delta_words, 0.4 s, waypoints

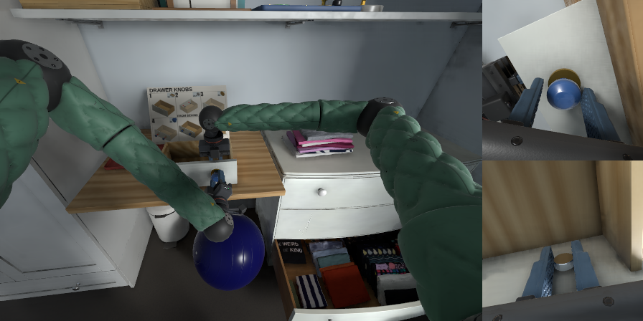R -98 464 599, 0 100 0, 99 0 12, 22. L -91 464 538, -12 0 99, -57 82 -7, 46. Base. Camera 531, 0 58 81, 100 0 0

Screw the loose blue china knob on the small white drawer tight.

R left 1 tipaway 0 close 22 L left 1 down 1 tipaway 6 tipright 49 B500500500
